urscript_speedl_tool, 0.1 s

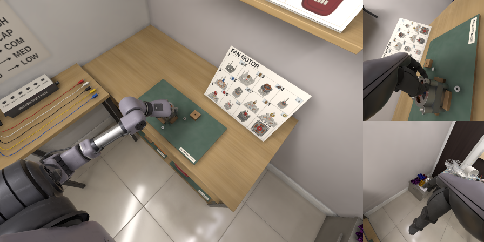R 430 587 -134, 11 94 32, 94 0 -35, 96, tips 15 -12 123, 26 105 124, 5 106 125, -16 106 122, -40 102 103. L -76 729 405, 8 92 37, -99 12 -8, 1, tips 14 -36 123, 22 -59 125, 5 -44 68, -11 -40 60, -27 -38 55. Base. Head 43 63. Camera 833, 0 89 45, 100 0 0

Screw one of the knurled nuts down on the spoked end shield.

speedl(in_tool([0.000, 0.000, 0.000, 0.00, 0.00, 0.00]), a=5) # right
rq_move(0) # right
set_thumb([0.000, 0.000, 0.000]) # right
set_index([0.000, 0.000, 0.000]) # right
set_middle([0.000, 0.000, 0.000]) # right
set_ring([0.000, 0.000, 0.000]) # right
set_little([0.000, 0.000, 0.000]) # right
speedl(in_tool([0.001, 0.007, 0.003, 0.56, 0.20, 1.50]), a=5) # left
rq_move(255) # left
set_thumb([0.000, 0.000, 0.000]) # left
set_index([0.000, 0.000, 0.000]) # left
set_middle([0.000, 0.000, -0.014]) # left
set_ring([0.000, -0.005, -0.015]) # left
set_little([0.000, -0.005, -0.016]) # left
set_base([0.000, 0.000, 0.00])
set_head([0.00, 0.00])
